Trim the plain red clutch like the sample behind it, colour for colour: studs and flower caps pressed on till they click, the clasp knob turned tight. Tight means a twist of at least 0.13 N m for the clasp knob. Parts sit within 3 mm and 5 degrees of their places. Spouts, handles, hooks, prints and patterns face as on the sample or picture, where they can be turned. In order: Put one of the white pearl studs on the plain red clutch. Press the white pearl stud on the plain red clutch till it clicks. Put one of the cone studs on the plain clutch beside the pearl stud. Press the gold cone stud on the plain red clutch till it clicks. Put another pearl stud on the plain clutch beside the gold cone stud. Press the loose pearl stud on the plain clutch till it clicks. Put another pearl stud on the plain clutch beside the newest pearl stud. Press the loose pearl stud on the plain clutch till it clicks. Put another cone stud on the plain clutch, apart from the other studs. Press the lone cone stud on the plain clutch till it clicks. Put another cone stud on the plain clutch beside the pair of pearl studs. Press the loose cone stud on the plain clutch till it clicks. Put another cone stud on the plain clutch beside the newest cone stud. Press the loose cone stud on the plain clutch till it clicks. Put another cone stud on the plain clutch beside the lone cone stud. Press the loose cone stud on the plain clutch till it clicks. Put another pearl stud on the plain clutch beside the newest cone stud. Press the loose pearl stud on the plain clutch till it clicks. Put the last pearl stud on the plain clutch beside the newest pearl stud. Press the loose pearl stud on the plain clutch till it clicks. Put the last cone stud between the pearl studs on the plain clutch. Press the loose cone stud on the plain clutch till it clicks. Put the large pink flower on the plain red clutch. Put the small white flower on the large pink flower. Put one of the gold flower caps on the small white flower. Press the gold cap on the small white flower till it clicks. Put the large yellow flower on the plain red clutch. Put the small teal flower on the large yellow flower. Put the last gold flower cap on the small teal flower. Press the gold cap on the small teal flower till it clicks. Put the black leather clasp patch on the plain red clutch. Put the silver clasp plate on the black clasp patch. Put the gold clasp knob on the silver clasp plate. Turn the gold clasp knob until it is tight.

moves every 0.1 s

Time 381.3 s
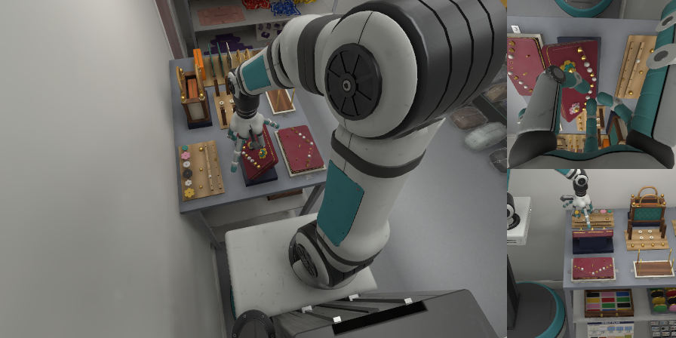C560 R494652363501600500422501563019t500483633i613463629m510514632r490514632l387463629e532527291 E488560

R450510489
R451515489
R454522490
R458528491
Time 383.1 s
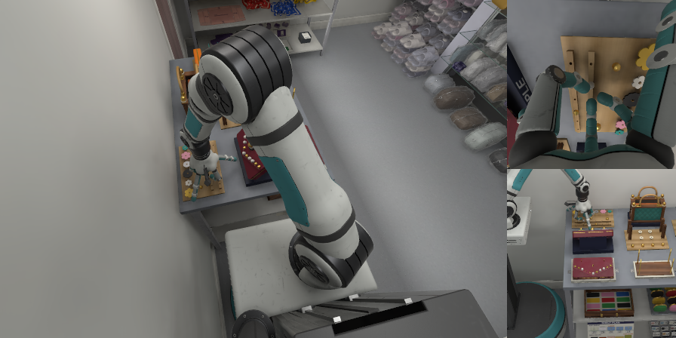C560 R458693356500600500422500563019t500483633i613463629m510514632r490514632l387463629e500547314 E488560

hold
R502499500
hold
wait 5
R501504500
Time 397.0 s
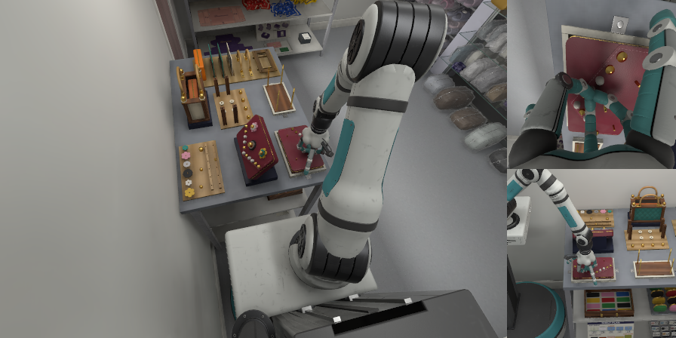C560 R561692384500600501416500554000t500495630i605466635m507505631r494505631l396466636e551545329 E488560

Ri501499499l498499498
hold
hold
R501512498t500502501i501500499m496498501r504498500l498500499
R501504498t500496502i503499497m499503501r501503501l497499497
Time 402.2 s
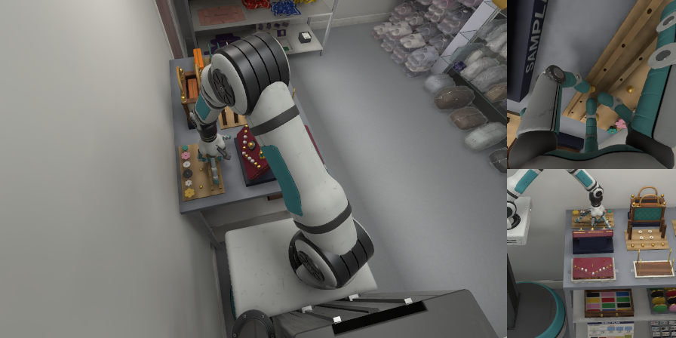C560 R461697377500600500401500516019t500482633i613464629m511514632r490514633l388464630e501555325 E488560

R502504499
R501501499
R501500499
Rt500502500m499499500r501499500
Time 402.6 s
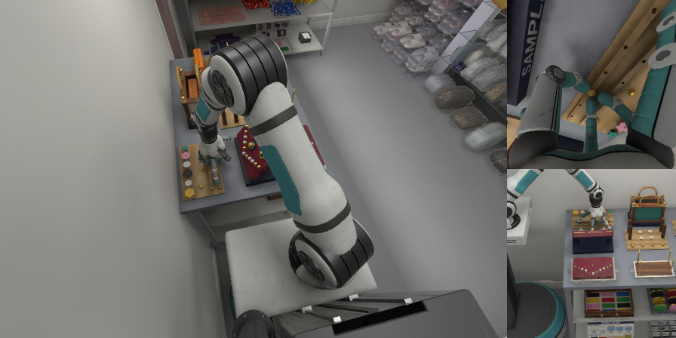C560 R461699377500600500401500516019t500482633i613464629m511514632r490514633l388464630e501556326 E488560

Rt500506500m497496500r503496500
hold
Rt500506500m497496500r503496500
Rt500506500m497496500r503496500
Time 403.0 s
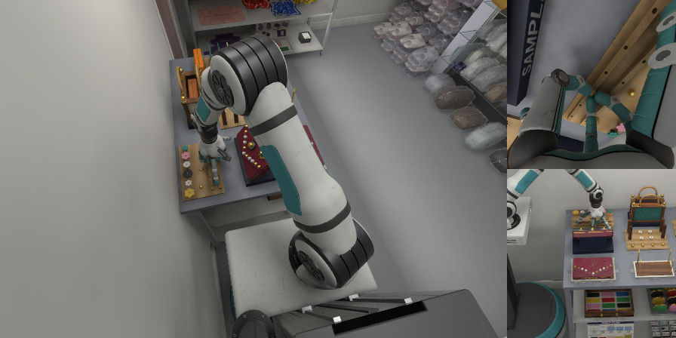C560 R461699377500600500401500516008t500489633i613464629m508510633r492510633l388464630e501556326 E488560

Rt500506500m497496500r503496500
Rt500500499m498498500r501500499
Rt500503496i499500502m498498497r502497496l500500499
Rt500504496i496501503l502501502
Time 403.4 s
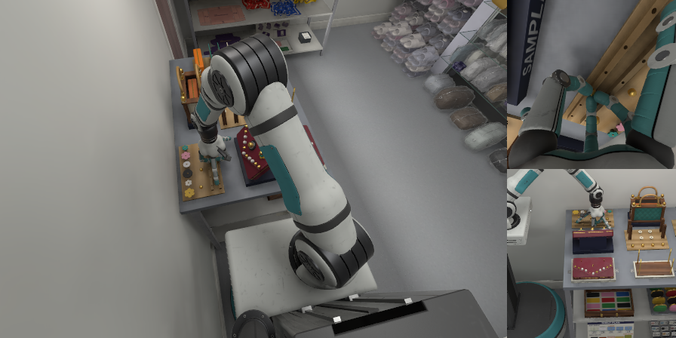C560 R461699377500600500401500516007t500489633i612464630m507510633r492510633l390464632e501556326 E488560

Rt500504497i495501504r502498498l503501503
Ri495502505m499498498
Rl502500501
Rt500503498i495502504
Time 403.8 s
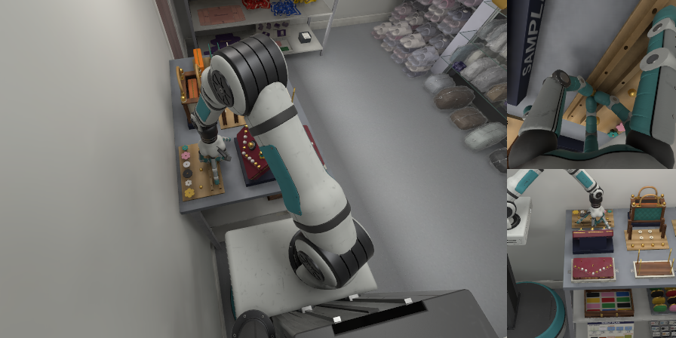C560 R461699377500600500401500516008t500490633i607465634m508510633r492510633l393465635e501556326 E488560

Ri498501501m498498498
R501497499i499500500l504501503
R501495499i497501502l505502503
R501494500
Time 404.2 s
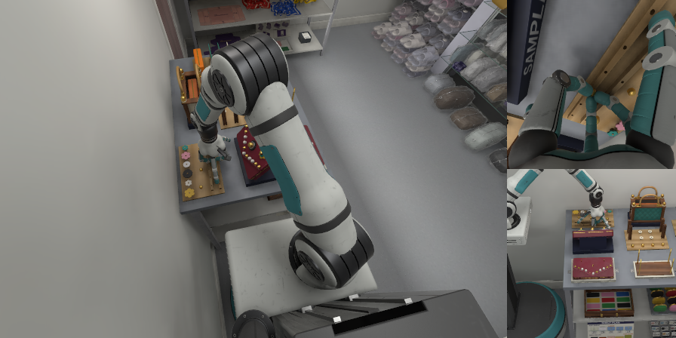C560 R461698376500600500401500516008t500490633i604466636m508510633r492510633l398466637e501556325 E488560

R501492500
R501484500
R502475499
R505464499
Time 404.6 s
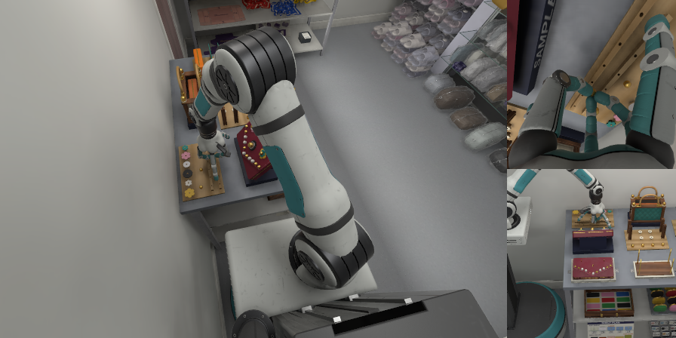C560 R462690377500600500401500516008t500490633i602467638m508510633r492510633l399467638e503552323 E488560

R508455499
R514450499
R519450499i499500501m497497498l501500501
R527453500
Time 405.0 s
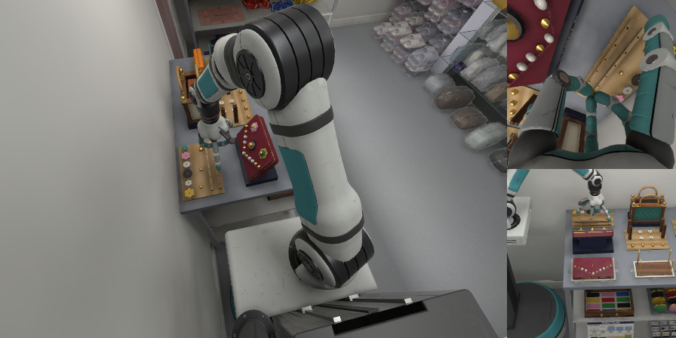C560 R468669377500600501401500516008t500490633i601467638m508510633r492510633l399467638e512541314 E488560

R533458502i498500501r503498498
R540464503m497497497
R545471504
R549480504
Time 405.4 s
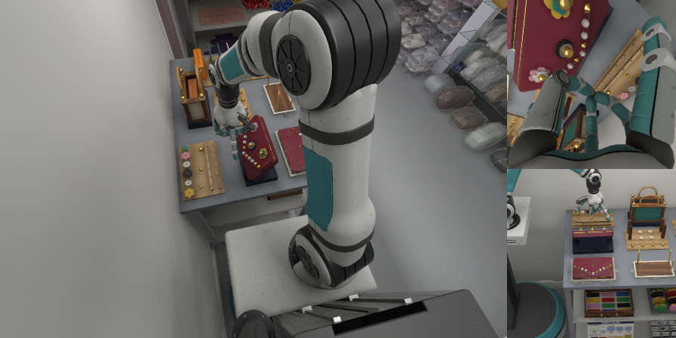C560 R485655378500600500401499516007t500490633i599467639m507510633r492510633l400467639e523533306 E488560

R552487505
R553494506
R554500507
R553505508
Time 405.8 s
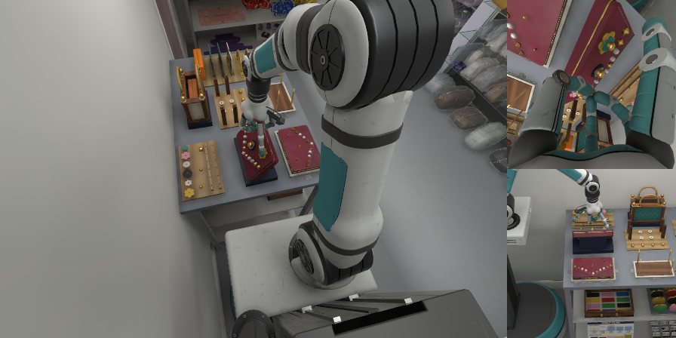C560 R507654382499600500401499516007t500490633i599467639m507510633r492510633l400467639e531531303 E488560

R553509507
R552513507
R551516507
R550518506
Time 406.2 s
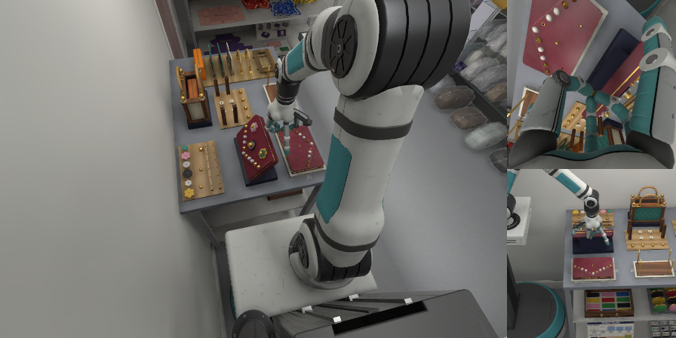C560 R529660385499600500401499516007t500490633i599467639m507510633r492510633l400467639e537532307 E488560

R550520506
R549523505
R547526504
R544529503
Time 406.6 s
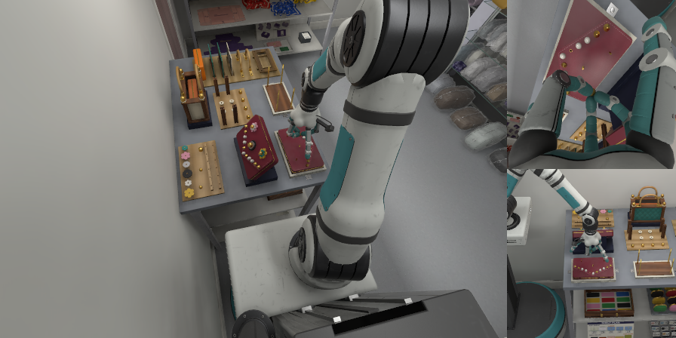C560 R549671387499600500401499516007t500490633i599467639m507510633r492510633l400467639e544535314 E488560

R541530502
R533528501
R524525500
R513518499
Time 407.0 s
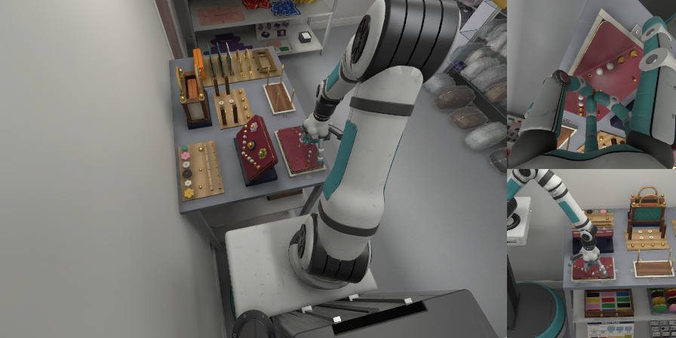C560 R562683388500600500401500516007t500490633i599467639m507510633r492510633l400467639e550541323 E488560

R506511499
R502505499i501500499r503499499
R500502499
hold
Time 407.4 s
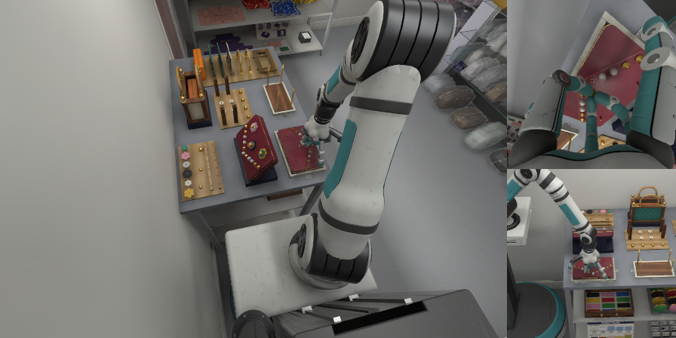C560 R562685388500600500401500516007t500490633i600467639m507510633r493510634l400467639e551543325 E488560

R500500499
Ri501500500l499500500
hold
hold
hold
